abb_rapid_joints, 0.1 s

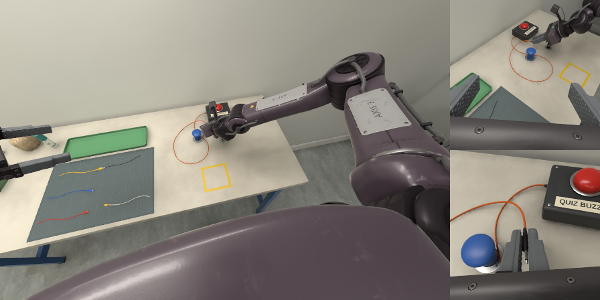R joints 89 31 -126 94 -14 -37 -57, 626 -81 58, 73 19 -66, 25 -97 0, 7. L joints 20 126 -43 122 10 44 -92, 443 308 322, 46 -73 -50, -85 -53 0, 110. Torso joints 741. Camera 122 -18 638, 51 -15 -84, -27 -96 0
T_ROB_R: MoveAbsJ [88.6,30.8,-125.5,93.8,-14.5,-36.8,-56.9], vmax, fine, tool0;
T_ROB_R: g_MoveTo 7.4;
T_ROB_L: MoveAbsJ [19.6,125.9,-43.5,121.6,10.2,43.7,-92.3], vmax, fine, tool0;
T_ROB_L: g_MoveTo 110.0;
Set_torso [740.6];

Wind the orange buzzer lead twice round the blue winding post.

T_ROB_R: MoveAbsJ [87.4,35.0,-125.1,102.7,-15.0,-41.0,-59.1], vmax, fine, tool0;
T_ROB_R: g_MoveTo 0.4;
T_ROB_L: MoveAbsJ [19.4,125.7,-43.4,121.4,10.1,43.7,-92.4], vmax, fine, tool0;
Set_torso [741.5];
